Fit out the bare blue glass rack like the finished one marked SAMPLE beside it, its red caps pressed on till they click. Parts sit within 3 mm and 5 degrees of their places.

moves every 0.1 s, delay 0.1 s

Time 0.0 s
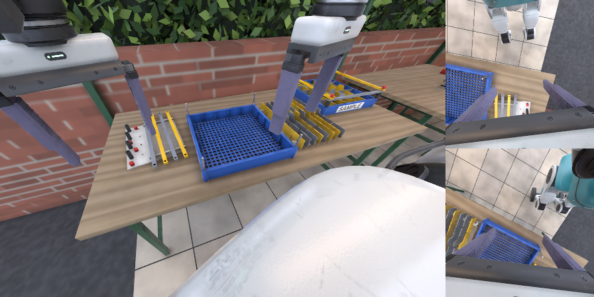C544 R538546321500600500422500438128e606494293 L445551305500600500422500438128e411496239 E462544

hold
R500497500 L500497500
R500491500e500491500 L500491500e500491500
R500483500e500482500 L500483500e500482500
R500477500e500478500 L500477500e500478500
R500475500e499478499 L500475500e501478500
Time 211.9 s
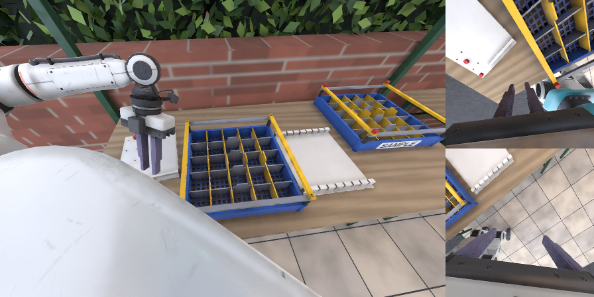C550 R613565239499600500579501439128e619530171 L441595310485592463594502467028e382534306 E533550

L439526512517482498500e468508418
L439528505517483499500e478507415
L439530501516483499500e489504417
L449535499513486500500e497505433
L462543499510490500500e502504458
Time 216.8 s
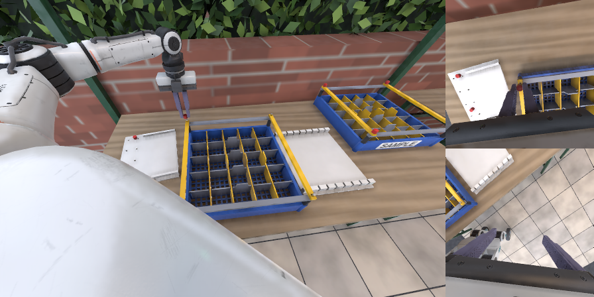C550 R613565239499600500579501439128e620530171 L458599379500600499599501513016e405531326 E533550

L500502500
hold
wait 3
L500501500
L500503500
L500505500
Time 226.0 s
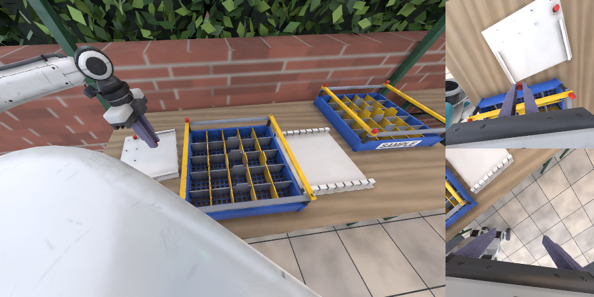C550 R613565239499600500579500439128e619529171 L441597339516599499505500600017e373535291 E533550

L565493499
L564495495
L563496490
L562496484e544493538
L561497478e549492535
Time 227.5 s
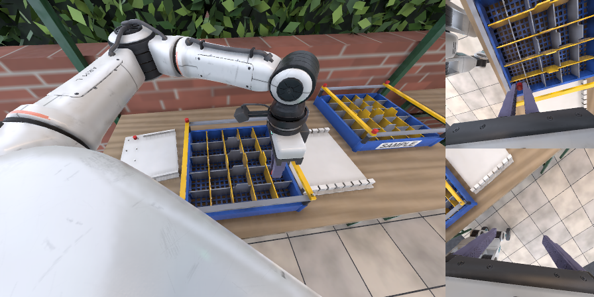C550 R613565239500600500579500439128e619530171 L539592304516599499504501600017e459526335 E533550

L553504481e549502481
L543509485e539506482
L528514491e524509488
L514516496e511507494
L506513500
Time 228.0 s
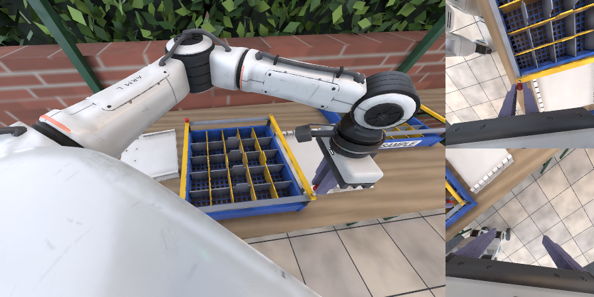C550 R613565239499600500579500439128e619530171 L564595294516599499504501600017e484528325 E533550

L502508501
L500505500
L499504500
hold
hold
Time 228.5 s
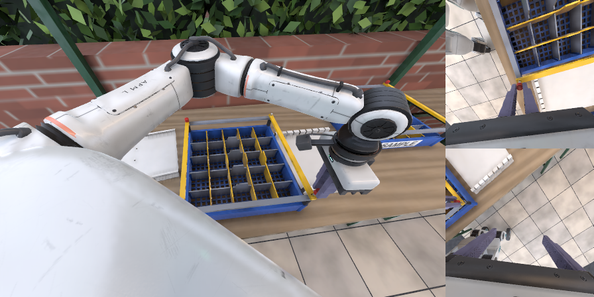C550 R613565239499600500579501439128e619530171 L566599294517599499505500600017e486529325 E533550

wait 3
L500501500
L500502500
L500504500
L500505500
L500506500
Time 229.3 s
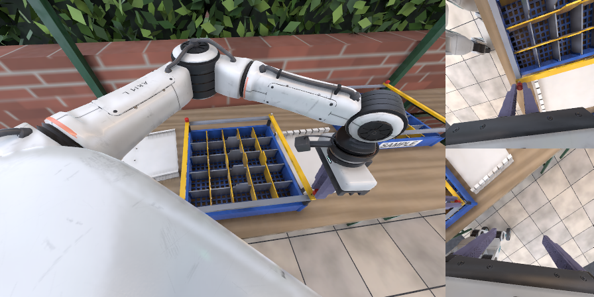C550 R613565239499600500579501439128e619530171 L566601294517599499505500600017e486530325 E533550

L500506500
L500505500
L500507500
L500509500
L500512500
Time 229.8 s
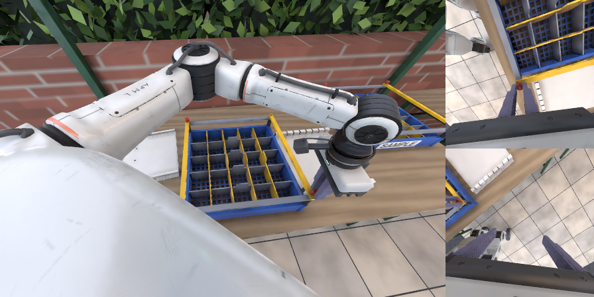C550 R613565239499600500579500439128e620530171 L566602294517599499505500600017e486531325 E533550

L500514500
L500511500
L500512500
L500514500499500501500
L500517500
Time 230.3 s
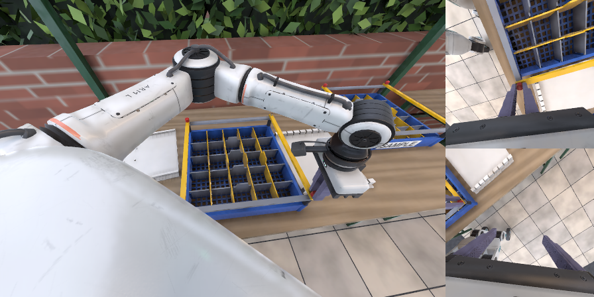C550 R613565239500600500579500439128e620530171 L566604294518598499505500600017e486532326 E533550

L500519500
L501501501500500501500
hold
hold
L501501500
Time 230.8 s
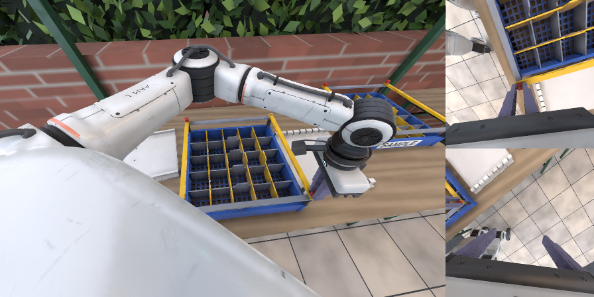C550 R613565239499600500579501439128e619530171 L565604294517599498505501600017e485532325 E533550

hold
hold
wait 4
L500500500500500500511
hold
hold
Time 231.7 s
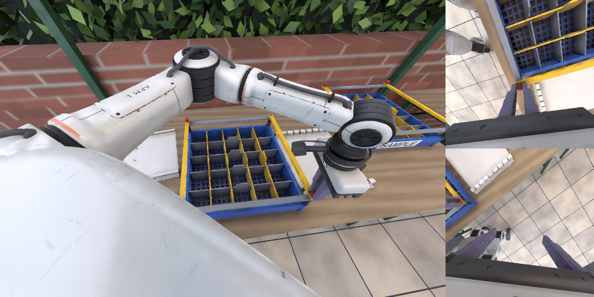C550 R613565239499600500579500439128e619530171 L566604294517598499505500600019e485532325 E533550

hold
L500498500
L500491500
L497481502500499500500
L488470509500495500500
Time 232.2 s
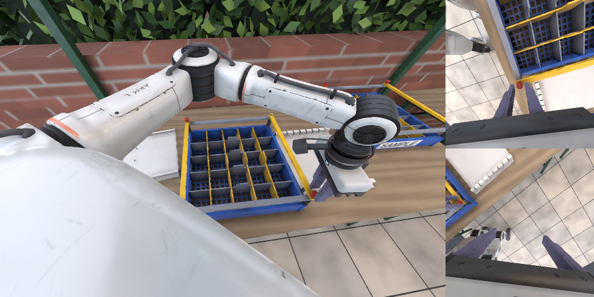C550 R613565239499600500579501439128e619530171 L565601294517598499505500600028e485531325 E533550

L477466518500490499500
L464477529500483498500
L453492536500479498500e447493520
L448500539500477498500e441494517
L447501540501476498500e441498512
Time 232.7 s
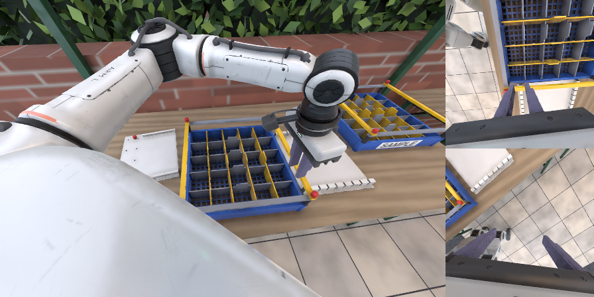C550 R613565238499600500579501439128e619530171 L547590308520598505476500597028e467525333 E533550

L447502540501475499500e443502507
L447503541501474499500e444503502
L448503542502473499500e445503498
L447502541502472498500e448503493
L447502540502472499500e450503490
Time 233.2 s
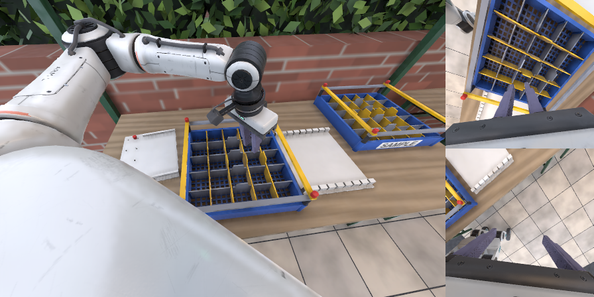C550 R613565239499600500579501439128e620530171 L518591331519597517433500574028e435526336 E533550

L446502540503473499500e455505487
L445502539503473499500e456505484
L444503537503472500500
L442503534503472500500
L440502531504473500500
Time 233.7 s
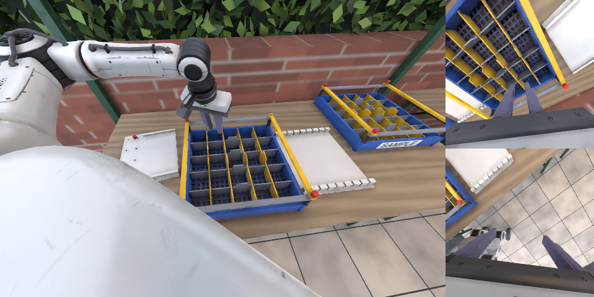C550 R613564238499600500579501439128e620530171 L488592352509595530404500529028e409528328 E533550

L438502527504473501500
L437503524503474501500
L436504523503474501500
L436505521503475501503
L436506520503476502500
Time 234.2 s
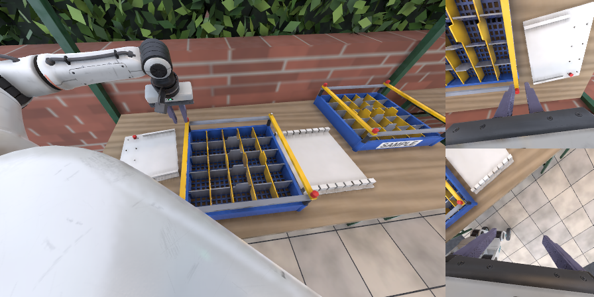C550 R613564239499600500579501439128e620530171 L453594366492593536402500479028e390532315 E533550

L436509518503476502500
L437513516503477502500
L437516515503478502500
L437519514502479502500
L438522512502480502500
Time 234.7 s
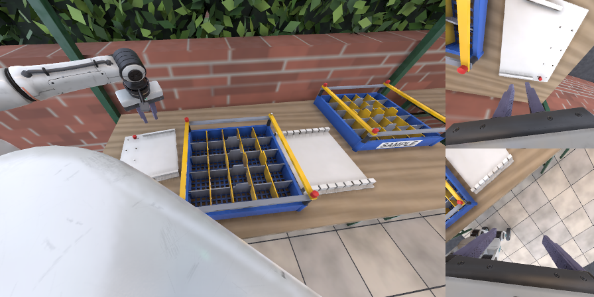C550 R613564239499600500579501439128e620530171 L418601376474591533421499439031e381534304 E533550

L441525511502481502500
L445529510502482502500
L457537508502486502500
L471540505502491501500
L486533502
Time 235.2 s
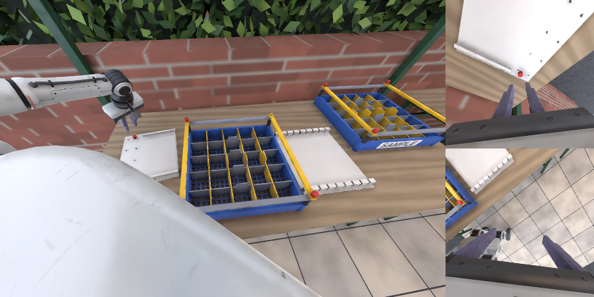C550 R613564239499600500579501439128e620530171 L389618381462589525444499417031e379535302 E533550

L496523501500499500500
L501511500
L502503500
hold
hold
L501505500
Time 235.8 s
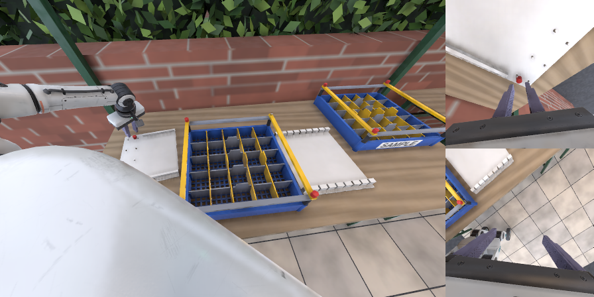C550 R613564239499600500579501439128e620530171 L387626381461589524446499416031e381536304 E533550

L501509499501500499500
L501511499
L500511499500501500500
hold
L500502500
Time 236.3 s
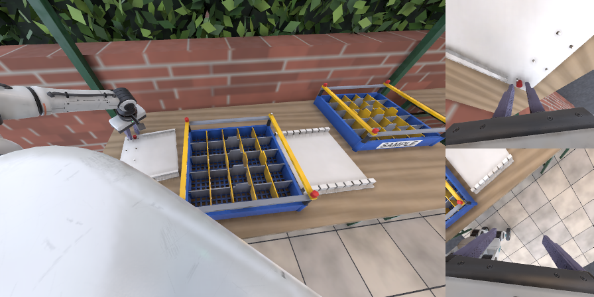C550 R613564239499600500579501439128e620530171 L387630381462589525446500416031e382536305 E533550

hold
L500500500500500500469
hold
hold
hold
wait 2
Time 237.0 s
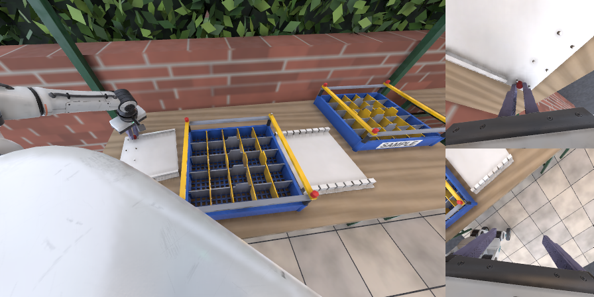C550 R613564239499600500579501439128e620530171 L387631381462589525446500416016e382536305 E533550

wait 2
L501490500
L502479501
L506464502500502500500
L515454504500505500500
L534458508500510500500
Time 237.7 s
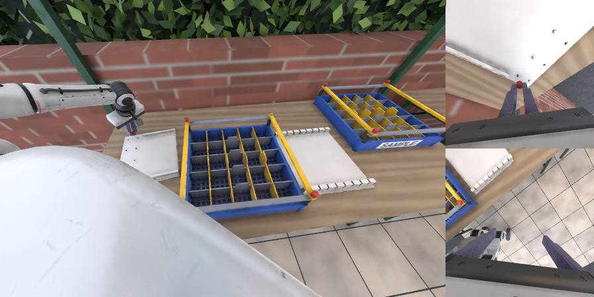C550 R613564238499600500579500439128e620530171 L388622382462589526444500417016e380535303 E533550

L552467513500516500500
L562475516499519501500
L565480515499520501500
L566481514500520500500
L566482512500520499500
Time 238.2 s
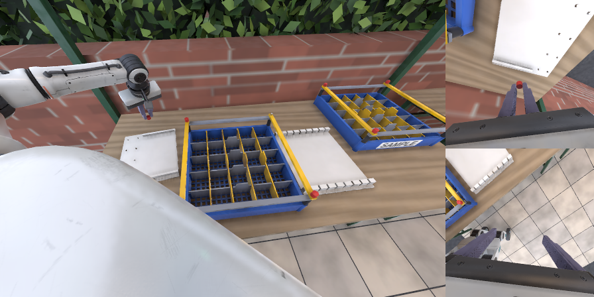C550 R613564239499600500579500439128e620530171 L416604388471589535423499437016e385535310 E533550

L567483511500521499500e524497524
L568485510500521500500e527496524
L568488508501520500500e530497525
L569492506501519500500e532499522
L569493505500519499500e535499522
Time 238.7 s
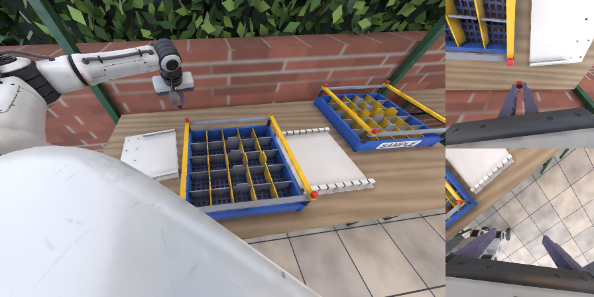C550 R613565238499600500579500439128e619530171 L453595394486589543404499471016e400534323 E533550

L569494503500519499500e537498518
L570494502500519499500e539497517
L570495500500519500500
L569496499500518500500
L569497498501517499500
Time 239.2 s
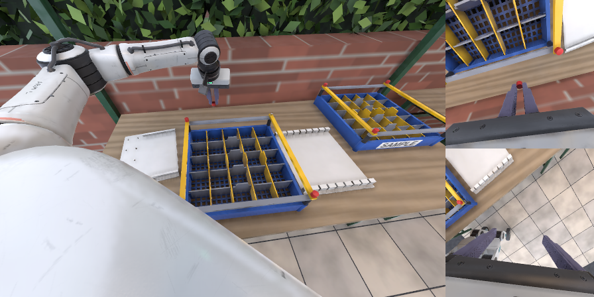C550 R613564239499600500579500439128e620530171 L492592395503589545400500507016e422533334 E533550

L569497497501517499500e547497507
L569497496500516500500
L569497495500515499500
L568499494501515499500
L562502495501514499500
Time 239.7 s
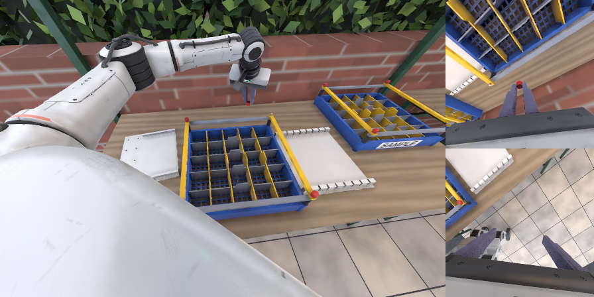C550 R613564239499600500579500439128e619530171 L530590393517590541407500538016e449533337 E533550

L553507495501512499500
L536513497501508499500
L519516499500504500500
L507514501
L502509501
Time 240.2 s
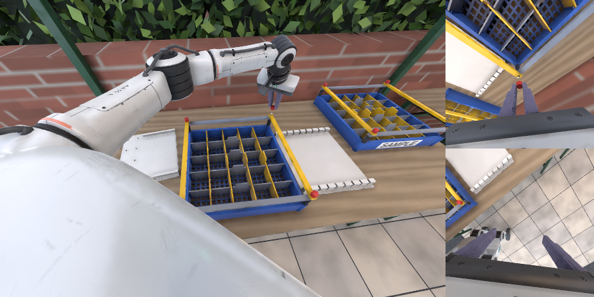C550 R613564239499600500579500439128e619530171 L555595391524589538416500554016e471536332 E533550

L500506500
L500504500
L499502500
hold
hold
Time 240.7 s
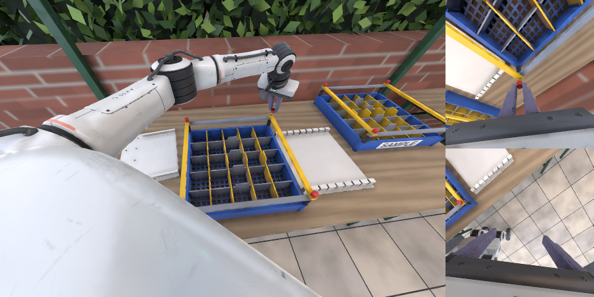C550 R613564239499600500579501439128e619530171 L555598391525589538416500554016e471538332 E533550

hold
hold
L500501501
L500503502501501499500
L500505502e499499502
L500506501
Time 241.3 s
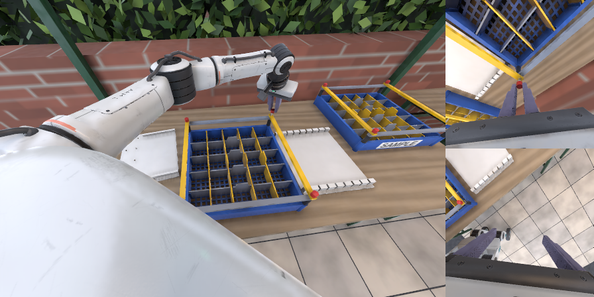C550 R613564238499600500579501439128e619530171 L555599391525589538417500555016e471538332 E533550

L500505500
L500505500
L500506501
L500509501
L500511501
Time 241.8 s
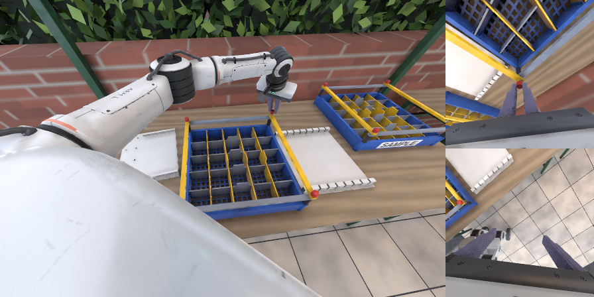C550 R613564239499600500579501439128e620530172 L555600392526589538417500555016e471538333 E533550

L500513501
L500513502
L501510502
L501513502
L501515502
